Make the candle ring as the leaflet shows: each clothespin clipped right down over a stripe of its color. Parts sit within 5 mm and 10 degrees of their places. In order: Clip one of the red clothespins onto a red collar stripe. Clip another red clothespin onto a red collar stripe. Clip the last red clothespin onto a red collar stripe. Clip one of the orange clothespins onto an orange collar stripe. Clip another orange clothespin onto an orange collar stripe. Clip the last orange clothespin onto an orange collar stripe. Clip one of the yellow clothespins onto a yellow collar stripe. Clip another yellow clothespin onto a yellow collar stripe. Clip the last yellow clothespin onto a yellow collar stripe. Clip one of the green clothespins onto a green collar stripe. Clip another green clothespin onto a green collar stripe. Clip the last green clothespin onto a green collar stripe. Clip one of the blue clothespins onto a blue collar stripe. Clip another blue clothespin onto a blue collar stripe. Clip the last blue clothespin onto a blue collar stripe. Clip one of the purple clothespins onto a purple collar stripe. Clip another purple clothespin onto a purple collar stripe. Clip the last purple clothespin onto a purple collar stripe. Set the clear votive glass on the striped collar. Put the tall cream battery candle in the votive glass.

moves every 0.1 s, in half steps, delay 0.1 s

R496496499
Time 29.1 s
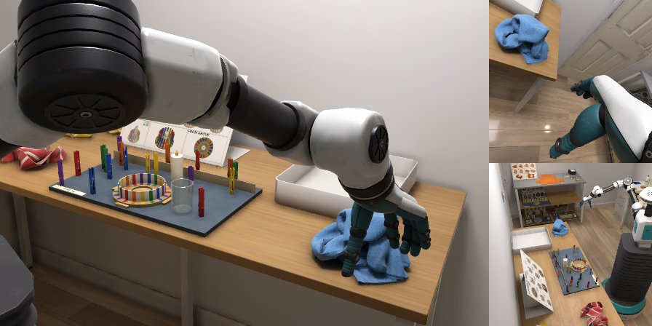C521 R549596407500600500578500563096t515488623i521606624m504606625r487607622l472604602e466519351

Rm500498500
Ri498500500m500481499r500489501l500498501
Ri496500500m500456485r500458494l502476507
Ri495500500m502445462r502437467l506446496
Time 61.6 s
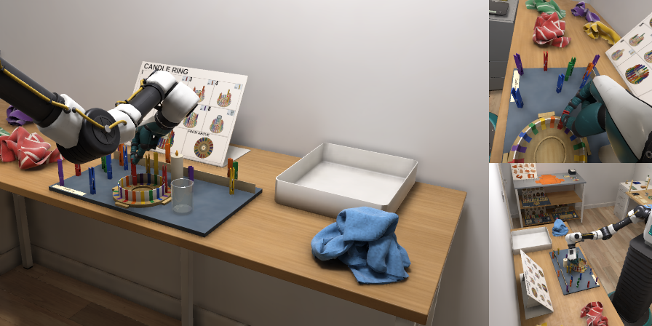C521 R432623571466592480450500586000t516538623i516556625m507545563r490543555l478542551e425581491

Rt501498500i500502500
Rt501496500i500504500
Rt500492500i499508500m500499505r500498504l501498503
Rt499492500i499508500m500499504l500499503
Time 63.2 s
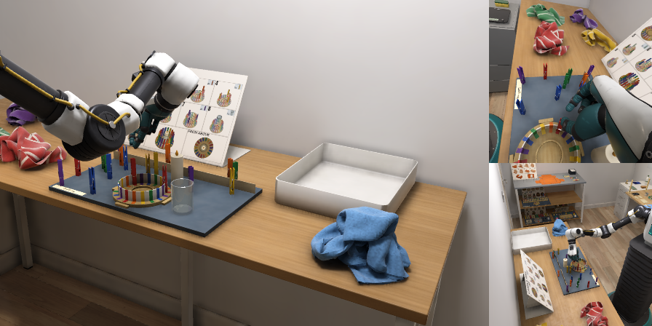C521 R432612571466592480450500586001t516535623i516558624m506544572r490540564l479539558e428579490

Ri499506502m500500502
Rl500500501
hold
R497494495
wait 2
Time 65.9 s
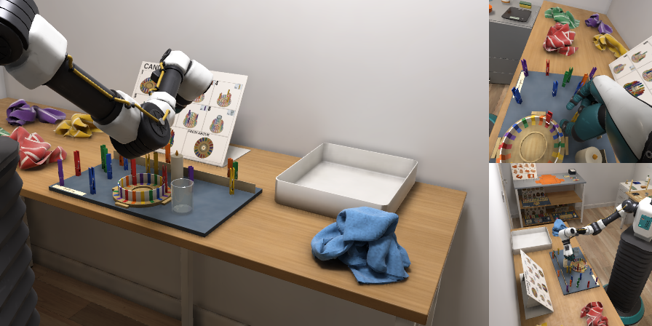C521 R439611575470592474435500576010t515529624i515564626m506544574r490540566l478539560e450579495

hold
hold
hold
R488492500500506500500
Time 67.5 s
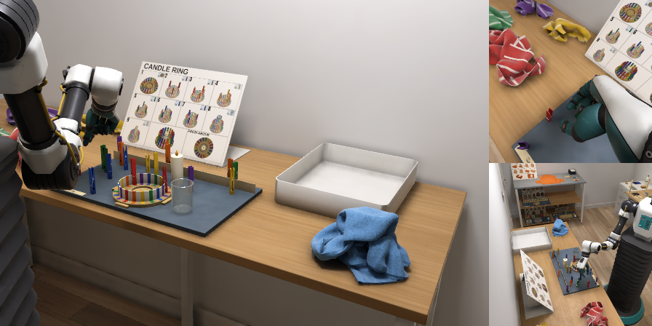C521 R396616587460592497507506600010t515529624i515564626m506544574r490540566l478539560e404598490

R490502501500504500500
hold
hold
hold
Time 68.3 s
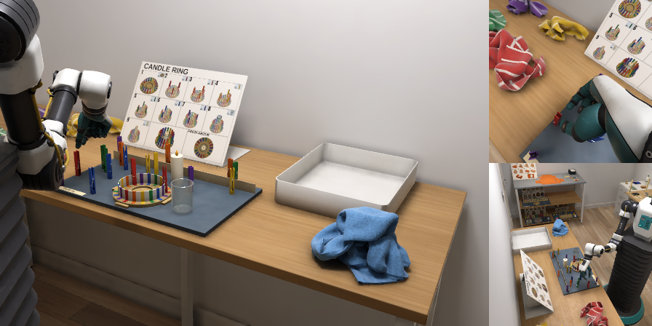C521 R391619588460592499512507599010t515529624i515564626m506544574r490540566l478539560e398598489

R482528499
R490518499t500505500i501493500
R498506500500500500500t500506500i500494500
Rt500506500i500494500
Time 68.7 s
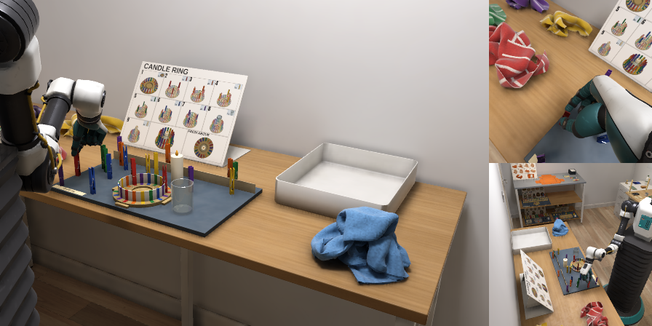C521 R388625588461592499513507599003t515534625i516559626m506544574r490540566l478539560e395598488

Rt500505498i500495498
Rt501510496i502489495m500500497r500500498l501501498
Rt502516494i503484493r500500497
R498492498t502516494m500500497r500500497l501500497
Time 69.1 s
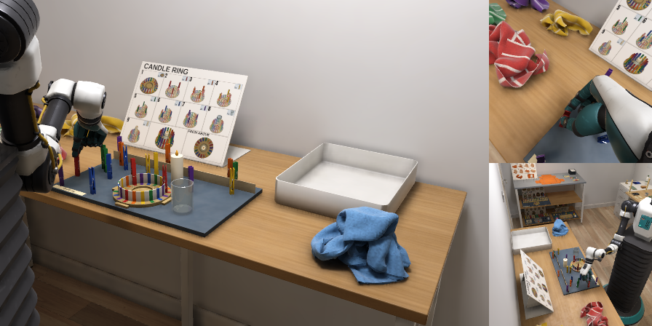C521 R388625588461592498513507599000t515535625i516556626m506544574r490540565l479539559e395598488

R498484498m500500497r500500497l501500497
R506472489502502500500m500500497r500500497
R522460473502506500500i502486494m500500497r500500497l500500498
R543454450504512499500m500500497r500500497l500500498
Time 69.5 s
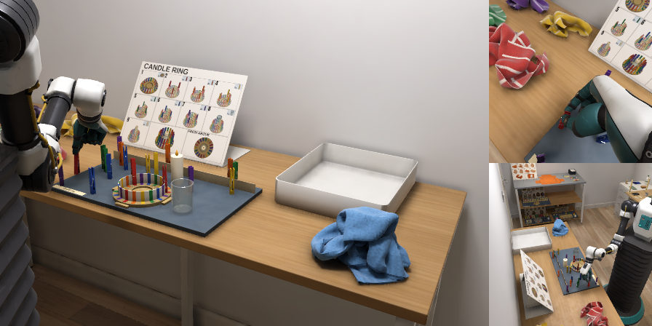C521 R388623588461592499513507599000t515538624i516555625m506544570r490540561l479539556e395598488

R564452430506520499500
R576454416506524499500m500500497r500501497l500501498
R584456409506526499500
R586456405506526499500m500500497l500501498
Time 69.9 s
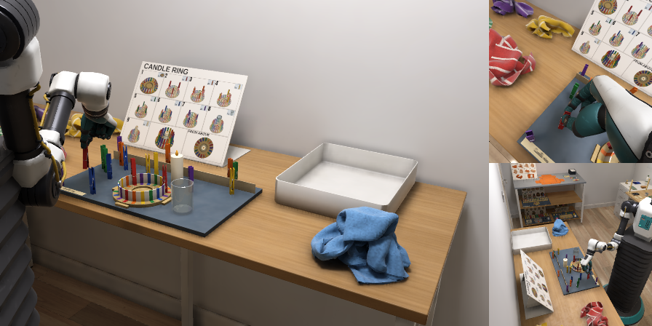C521 R400615577462592507525503597000t515538624i516554625m506544566r490540558l479540553e401603477

R588458403506526497500
R586460405506526497500m500501498r499501499l500501499
R584464409505526497500
R574468418505522497500
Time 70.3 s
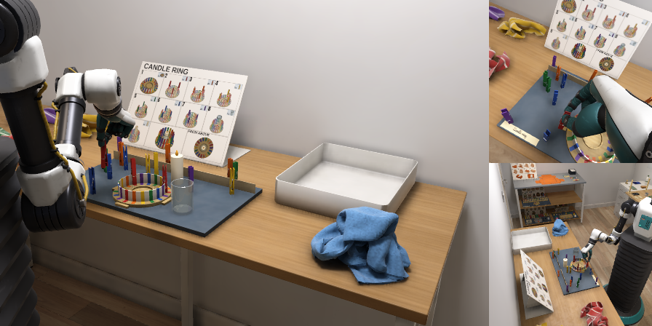C521 R417607559465592518541498591000t515538624i516554625m506545564r490541557l478541551e419606460

R562474432505518497500r500501499
R545482450504514499500
R527490467502510500500
R510496483
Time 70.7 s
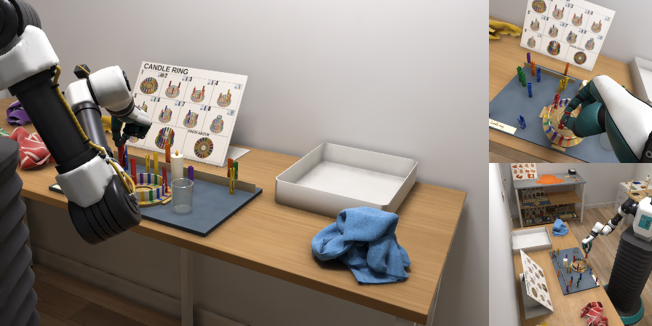C521 R430602546470592525553494585000t515538624i516554625m506545563r490542556l478541551e447596442

hold
hold
hold
hold
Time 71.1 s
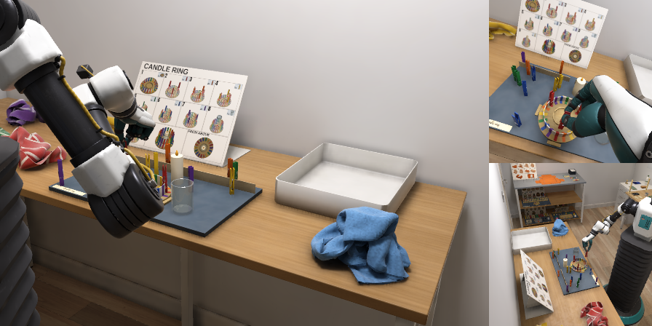C521 R432602543470592526555494584000t515538624i516554625m506545563r490543556l478541551e454591438

R498498502
hold
R497510504498502500500
R497532506494504499500
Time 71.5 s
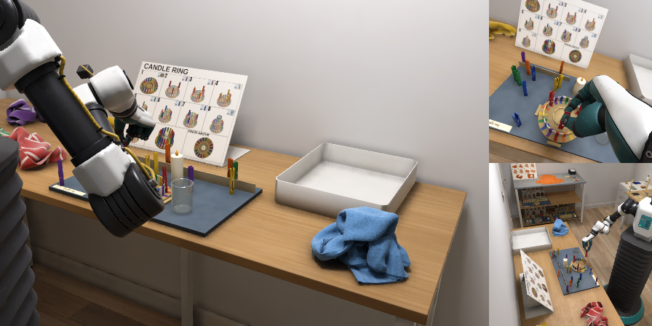C521 R432602543470592526555494584000t515538624i516554625m506545563r490543556l478541551e454591438

R495552505490506499500
R495560503492504499500
R495552503494504499500
R498538502498502500500
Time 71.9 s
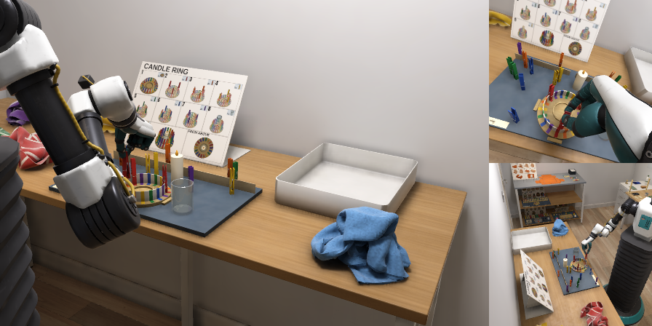C521 R432610544471593523557498582000t515538624i516554625m506545563r490543556l478541551e443598439

R498526502
R498520500
R498526500
R498536502
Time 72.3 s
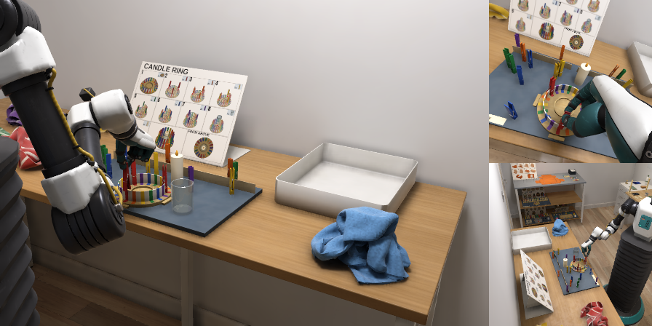C521 R432617544471593522557499582000t515538624i516554625m506545563r490543556l478541551e438599437

R498536502
R498522502
R498506500
hold
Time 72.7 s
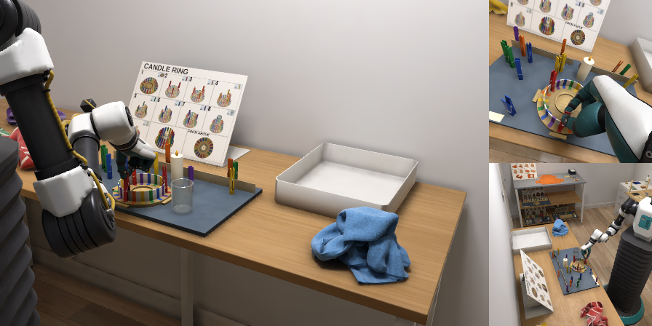C521 R432623544471593522558499582000t515538624i516554625m506545563r490543556l478541551e435600435

hold
hold
hold
R497498504
R497498506
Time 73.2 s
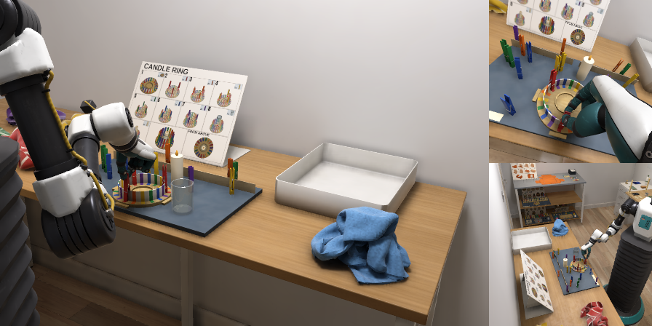C521 R432623544471593522558499582000t515538624i516554625m506545563r490543556l478541551e435600435

hold
hold
hold
Rt500506498i501493497
